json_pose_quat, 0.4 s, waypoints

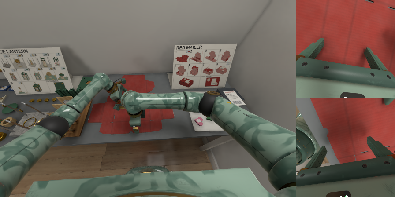R 389 45 52, 6 0 -100, 100 -1 6, 110. L 565 121 22, -1 -50 -87, -100 0 1, 110. Base. Head -3 53. Camera 157 -4 572, 60 -3 -80, -5 -100 0
{"right": {"position": [0.389, 0.045, 0.052], "rotation": [0.019, 0.712, 0.702, 0.020], "gripper": 0.110}, "left": {"position": [0.565, 0.121, 0.022], "rotation": [0.184, 0.685, -0.682, 0.179], "gripper": 0.110}, "base": [0.000, 0.000, 0.000], "head": [-0.052, 0.930]}

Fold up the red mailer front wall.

{"right": {"position": [0.389, 0.042, 0.051]}, "left": {"position": [0.565, 0.119, 0.013], "rotation": [0.182, 0.685, -0.682, 0.180]}}
